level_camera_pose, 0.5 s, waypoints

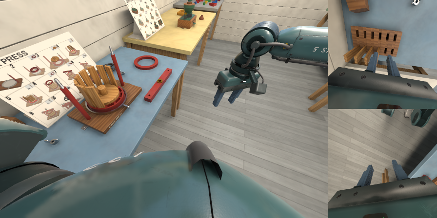R 219 321 300, -1 100 0, -97 -1 -26, 54. L -651 295 94, -5 100 0, 88 4 -47, 26. Base. Head 14 51. Camera 1220, 0 77 63, 100 0 0
R555580325499600500403499474054 L337574273495600500588504453026 B500500500 E500500

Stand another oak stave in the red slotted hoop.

L327578263500600500593500463026 B500500501
